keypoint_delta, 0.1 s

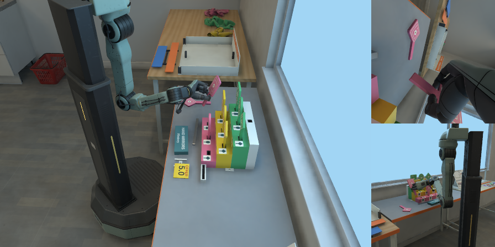R 129 828 1286, 92 36 14, -14 -1 99, 7, tips 22 37 129, 24 72 131, 8 54 76, -13 51 68. Base. Camera 994, 0 63 78, 100 1 0

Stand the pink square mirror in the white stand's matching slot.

R492514466511467491515467477t501510496i502490495m500499501r500500500
